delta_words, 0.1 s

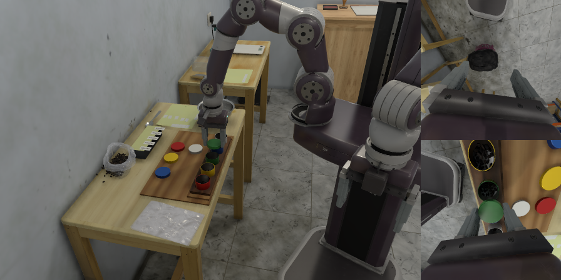R -14 674 1002, 0 100 0, -98 0 22, 52. L 280 475 457, 0 100 0, 77 0 -63, 94. Base. Camera 755, -2 55 83, 100 4 0

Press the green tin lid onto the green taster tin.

R right 0 close 10 L right 0 B500500500
